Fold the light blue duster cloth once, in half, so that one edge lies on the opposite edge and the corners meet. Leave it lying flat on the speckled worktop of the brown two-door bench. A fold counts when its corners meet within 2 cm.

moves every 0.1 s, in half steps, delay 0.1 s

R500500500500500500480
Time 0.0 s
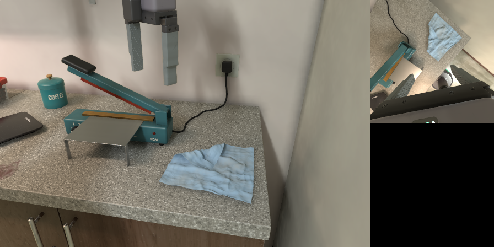C527 R482544383500600500564500423110e431442331

R518518504500496500500
R543544511500492500460
R561564515500488500460
R568572518500486500460
R571572516500486498500
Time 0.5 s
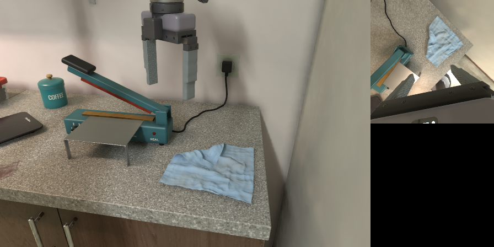C527 R492554385499600499569500428110e438449336

R573574516502486496460
R572574518502486498460
R570574518502486498460
R553554512502490496460
R524524505502496496460
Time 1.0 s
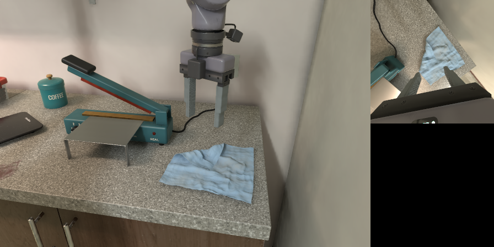C527 R511574390499600499578501437068e453474343

R504504502502500498468
R500498502500500498500
hold
hold
R500506498500502500500
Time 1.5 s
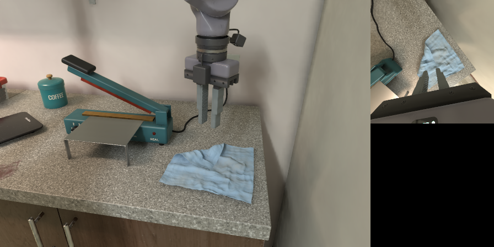C527 R512575390500600500579500438025e455478343

R503536490500510500500
R506568485500516500500
R506584485502518500500
R505588489502518500500
R503580492
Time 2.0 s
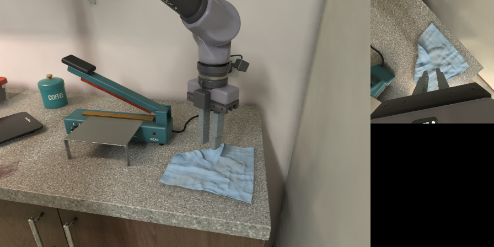C527 R513591387499600500571500429025e457484343

R500564496
R500536498500500498500
hold
hold
hold
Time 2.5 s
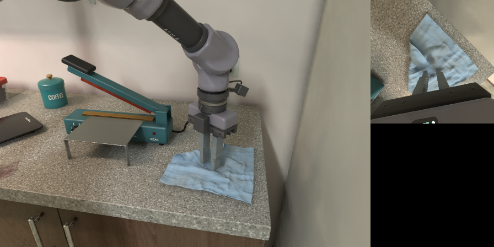C527 R513602386500600500569500427025e459493344

R500502500
R502504500
R504508498
R504510498
R502510498
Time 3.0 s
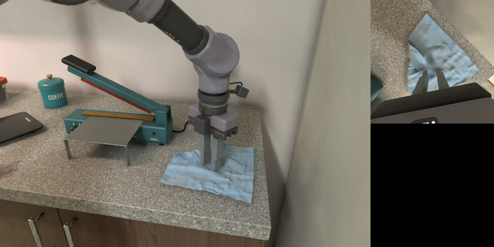C527 R514603386500600500569500427025e459494344

R502510500
R500510500
R500512500
R500512500
R500500500
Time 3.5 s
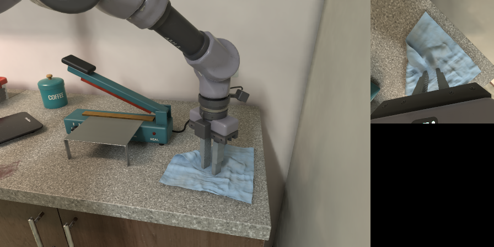C527 R514605386500600500569500427025e460497344

hold
hold
hold
hold
hold
hold
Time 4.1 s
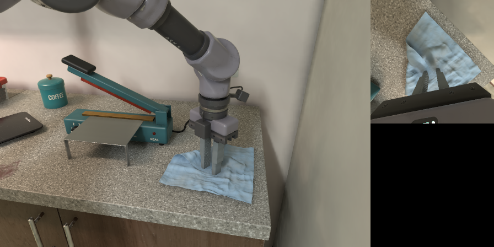C527 R514605386500600500569500427025e460496344

R500502500500500500490
R500502500500500500490
R500502500500500500490
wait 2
R500502500500500500493
R500502500500500500493
hold
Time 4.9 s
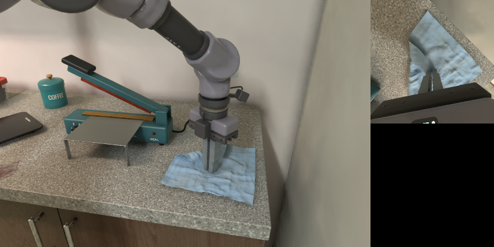C527 R514605386500600500569500427006e460496344

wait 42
R500500500500502500500
R498488500500506500500
R494474499500510500495
R488462499500518500500
R482460498500524500500
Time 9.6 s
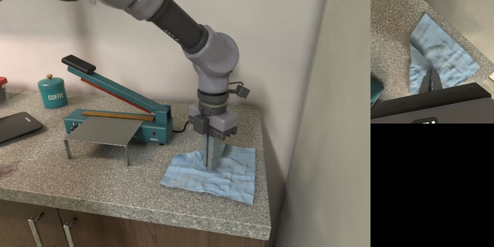C527 R513601386500600501564500423005e459493344

R476462495500528500500
R471466493498530502500
R469476490498532502500
R471486489500532502500
R473490489500530502500
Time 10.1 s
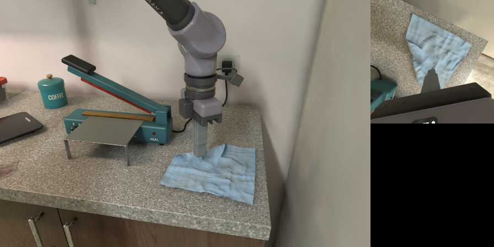C527 R506593384501600500539500408000e455479343

R471492487500530502500
R469494486500532500500
R471496487500530500500
R483498490500516502500
hold
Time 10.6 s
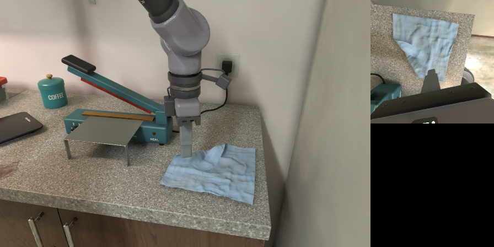C527 R498591381501600501512501401000e452471342

R500502500
R500502500498500500500
R500500500
R500500500500500500500
R502500500500498500510
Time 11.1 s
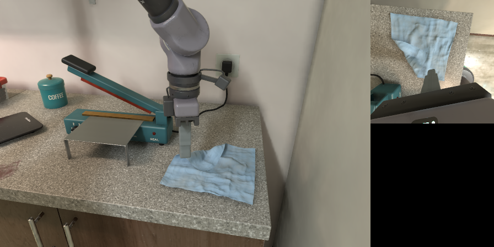C527 R498591380500600500512500401000e452471342

R514500504500488500500
R523502507500476500518
R528506505500470500500
R528508505500468500526
R527510507500470500500
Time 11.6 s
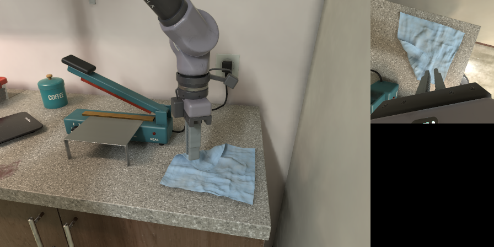C527 R503592382500600500530500405024e454474342

R526512505500470500500
R530516505502470498500
R532524506502470498500
R529532507500472500500
R527534507500474498503
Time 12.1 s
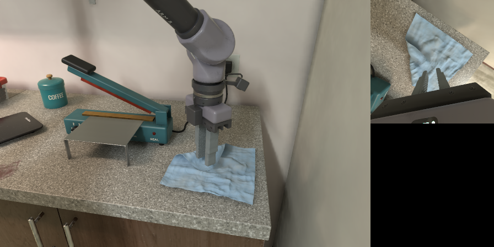C527 R511597383499600500556500417026e458484342

R516522504500484498500
hold
R500500500
hold
hold
hold
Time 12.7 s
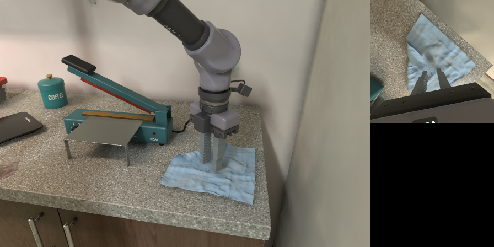C527 R514601384500600500564500423029e460491343

R495508511500486500497
R492518521500472500500
R492524517500478500500
R497524506502490500500
R502514500
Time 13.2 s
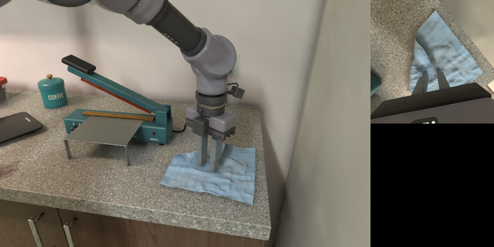C527 R512605387500600500575500433026e459495345

hold
hold
R500504500
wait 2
R500504500498500500490
R500504500498500500490
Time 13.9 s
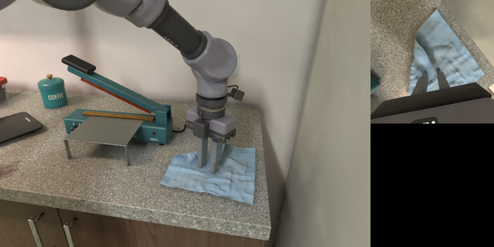C527 R513605387500600501575501434026e459496344

R498496500500502498490
R498488500500504498500
R498478502498506500492
R498474502498508500484
R498484500
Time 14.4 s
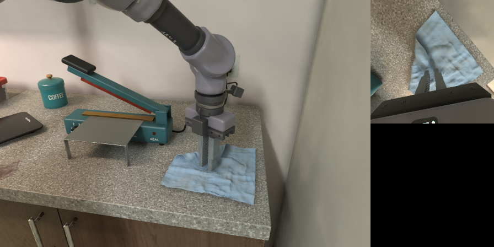C527 R512603387501600500573500432016e459493345

hold
hold
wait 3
R500500500500500500526
hold
hold
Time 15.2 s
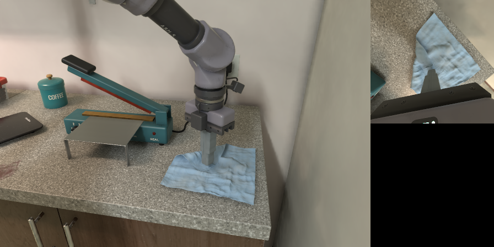C527 R512601387501600499572499430000e458492345

hold
hold
hold
R500506498500498500500
R500518498502494502500
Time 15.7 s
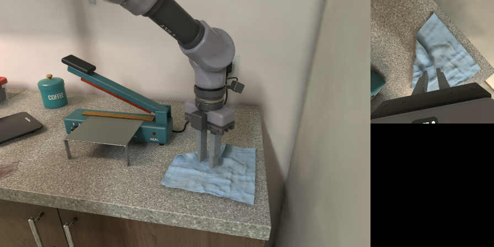C527 R512601387501600499572499431026e458492345

R500524498502494502500
R500522500
R500514500
R500506500
hold
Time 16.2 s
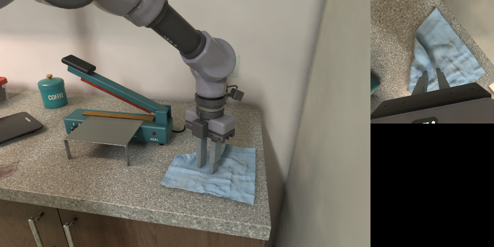C527 R512605387500600500574500433026e459495345

R500504500500500500490
R500504500500500500490
R500504500500500500490
hold
R500504500500500500492
R500504500500500500492
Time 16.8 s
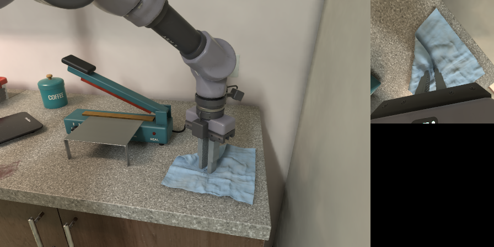C527 R512605387499600501574501433009e459495344

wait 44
R500502500
R498494500498502500500
R498484500498506500500
R498476500500508498500
R496474500500506500500
R498484500500504500500
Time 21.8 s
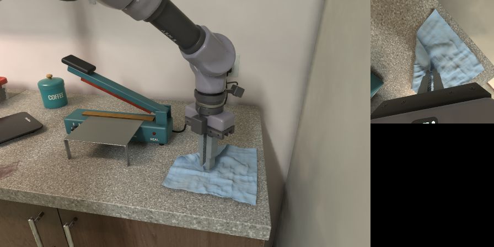C527 R512602387500600500572500430008e459492344

R500494500
hold
hold
R492486497500516502500
R483470492500532502500
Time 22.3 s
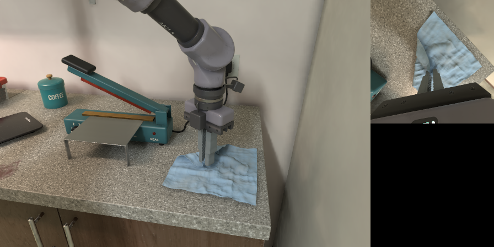C527 R511600387500600500570500429008e458490344

R479468488500536500500
R479476486498536500500
R479484486498536502500
R482490484500536502500
R482492482500536500500
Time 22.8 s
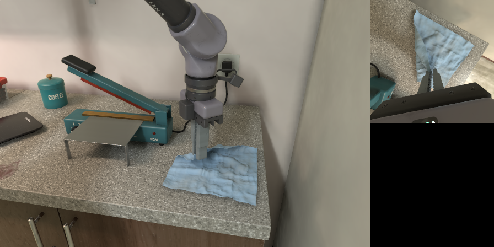C527 R506593384500600500543500410009e456479343

R480494480500536500500
R480496478500536500500
R482498478498534502500
R487500487498522502500
hold
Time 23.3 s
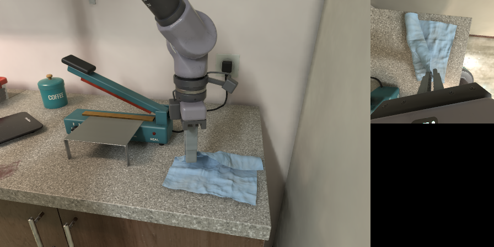C527 R501592378500600500510500400009e454472340

R500500500
hold
hold
R490504483500514500500
R480510466502530500500
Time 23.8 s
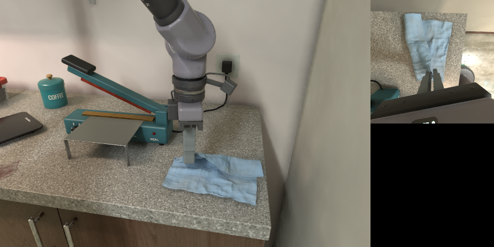C527 R500592377499600500505500400009e454471340

R476516463502536500500
R475522469500532500500
R472532477498522500500
R472540481500510500500
R477538489
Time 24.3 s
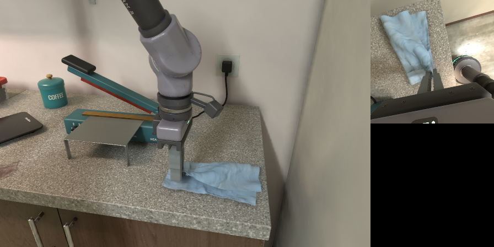C527 R493599368500600500478500402009e453468338

R486532496500500500500
R492520499
hold
hold
hold
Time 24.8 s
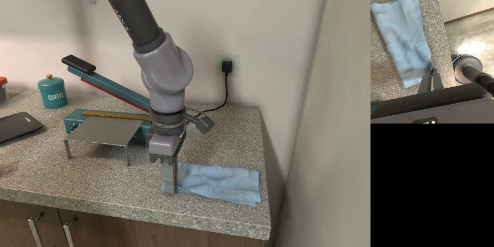C527 R490605367500600500478500403009e454471339

R495500506
R493502511500500500510
R493502507
hold
hold
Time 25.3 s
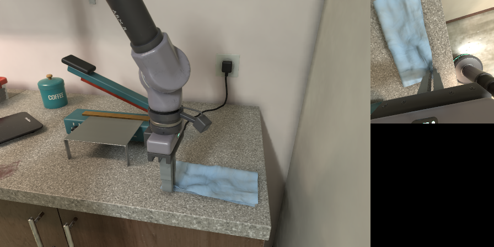C527 R489605369500600500478500402011e453471340

hold
hold
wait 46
R500478500
R502456500500500500504
R514448500
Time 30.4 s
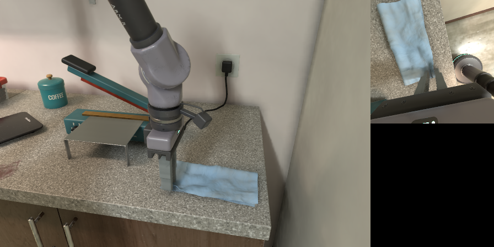C527 R489601369500600501478501403019e453469340

R528448499498500500506
R546446499
R559444499
R566446499
R568450500
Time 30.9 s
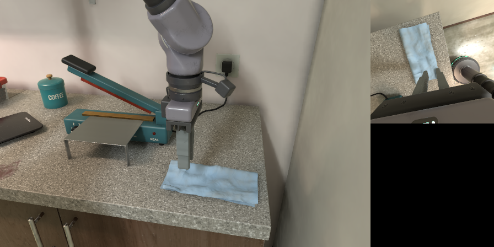C527 R500586368500600500478500403025e452463335

R570454500
R571458498
R573466498
R568472500500502498500
R540484498
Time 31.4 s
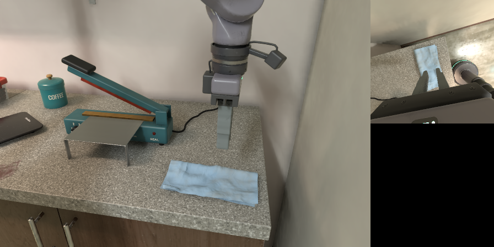C527 R520574368500600500478500403025e458469332

R512496499
hold
hold
hold
R470514501
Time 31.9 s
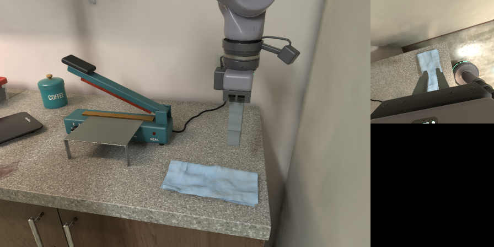C527 R524573368500600500477500403025e460472331

R440530499500500500503
R430538498
R430542496
R430548498500498502500
R430554498
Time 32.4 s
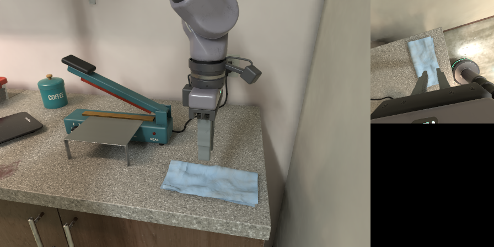C527 R507582368501600500477500403028e455465333

R436556497
R444554498
R452552499
R462544498
R480526498
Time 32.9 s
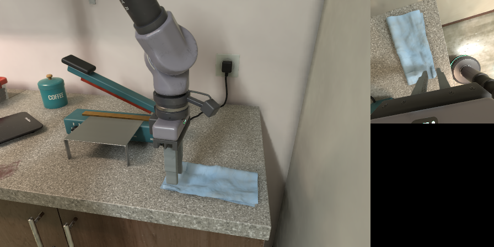C527 R491598367500600500478500403028e452466337

hold
hold
hold
R500466500
R500434500
R500420500
